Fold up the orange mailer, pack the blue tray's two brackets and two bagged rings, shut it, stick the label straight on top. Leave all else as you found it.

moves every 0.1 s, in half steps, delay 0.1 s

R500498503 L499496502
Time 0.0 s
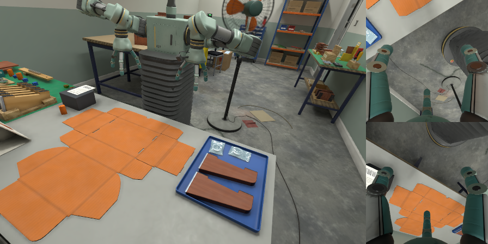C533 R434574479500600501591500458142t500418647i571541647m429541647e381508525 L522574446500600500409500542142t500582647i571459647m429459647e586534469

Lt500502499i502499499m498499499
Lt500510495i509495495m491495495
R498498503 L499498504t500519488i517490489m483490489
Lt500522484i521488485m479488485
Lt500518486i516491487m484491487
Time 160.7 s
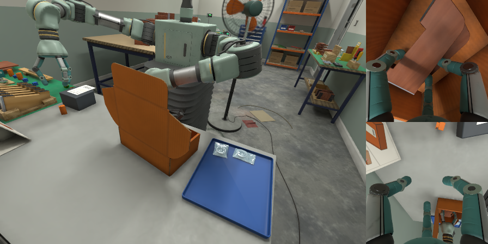C533 R387573415507597476591504541073t500455647i538522647m462522647e376514500 L486613381500600500556500417061t500532645i552474646m476491643e552531379

Lt500502500i501499500m497498500
L502494501t500504500i502499500m497497500
L502490501t500514501i505496501m489491502
L502478501t500523501i512490500m477483503
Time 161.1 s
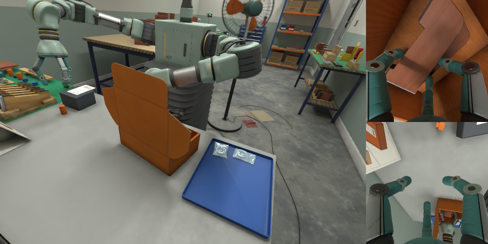C533 R387573415507597476591504541073t500455647i538522647m462522647e376514500 L486613381500600500556500417067t500535645i555472646m473491643e552531379

L503462502t500524501i513489500m475482503
L504432501i507494500m483487501
L509408501500502500500t500504500i498500500m494494500
L529406501500508500500i494503500
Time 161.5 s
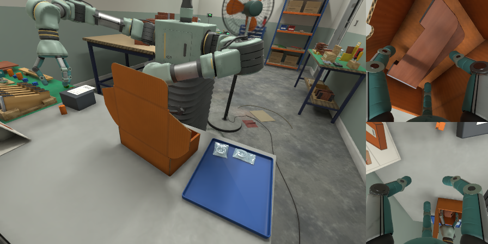C533 R387573415507597476591504541073t500455647i538522647m462522647e376514500 L486607381500600500556500417115t500561646i568461646m449472647e553527379

L554424500500516500500t500494500i497501500m504501500
L590456498500526500500t500496500i492504500m504502500
L614478495500534500500t500495500i490506500m504502500
L630494494501538498500t500495500i490506500m504502500e618492521
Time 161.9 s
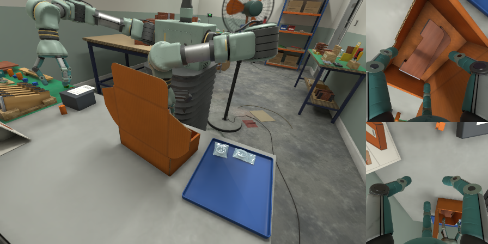C533 R387573415507597476591504541073t500455647i538522647m462522647e376514500 L494593381500600499548499413107t500557646i562465647m450471647e563518381

L632496494501540498500t500495500i490506500m504502500e619494529
L631498495501540498500t500496500i490506500m504502500e619496536
L631498495500540500500t500496500i490506500m504503500
L631498495500540500500t500495500i496502500m504503500
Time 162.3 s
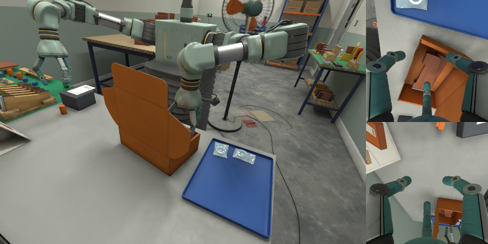C533 R387573415507597476591504541073t500455647i538522647m462522647e376514500 L517593379500600500526500403090t500551646i548472647m455474647e585517386

L631498495500540500500i496502500m504502500
L631500495501540498500t500496500i496502500m505502500
L623504497501540498500i496502500
L590528498500536497500t500498500i497502500m503502500
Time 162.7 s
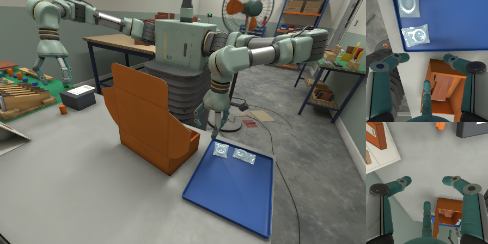C533 R387573415507597476591504541073t500455647i538522647m462522647e376514500 L540593378499600500502500400078t500546646i542476647m459477647e608521397

L549548500498532499500t500491499i489506498m511506498
L517544500498522499500t500500501i498501500m500501500
L504522501t500502500i501499500m498499500
hold
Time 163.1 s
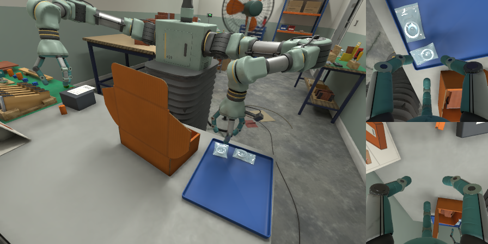C533 R388573415507597476591504541073t500455647i538522647m462522647e376514500 L552600378500600500482500402063t500540646i535480646m466480646e617526403

hold
hold
hold
hold
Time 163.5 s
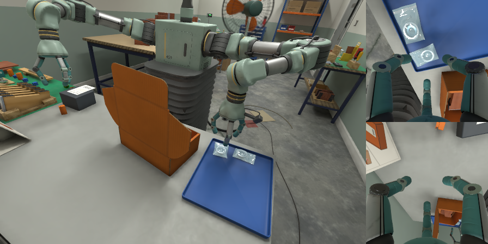C533 R388573415507597476591504541073t500455647i538522647m462522647e376514500 L553600378500600500480500402072t500544646i538478646m462478646e617527403

L499498502
L497498500
hold
hold
hold
